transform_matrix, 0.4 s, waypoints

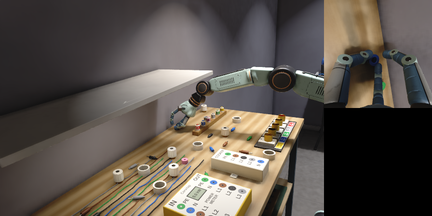R 808 131 28, 59 26 -76, 70 -64 33, 26, tips 0 -21 147, 17 10 147, -19 12 147. Base. Camera 114 1143 514, 58 -76 -30, -81 -58 -9
matrix: 0.405 0.696 0.593 0.808 0.724 -0.640 0.257 0.131 0.558 0.326 -0.763 0.028; gripper: 0.026; thumb: 0.000 -0.021 0.147; index: 0.017 0.010 0.147; middle: -0.019 0.012 0.147
base: 0.000 0.000 0.000

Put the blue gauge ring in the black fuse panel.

matrix: 0.405 0.696 0.593 0.807 0.724 -0.640 0.257 0.131 0.558 0.326 -0.763 0.031; gripper: 0.000; thumb: 0.000 -0.009 0.141; index: 0.002 0.001 0.138; middle: -0.004 0.002 0.139
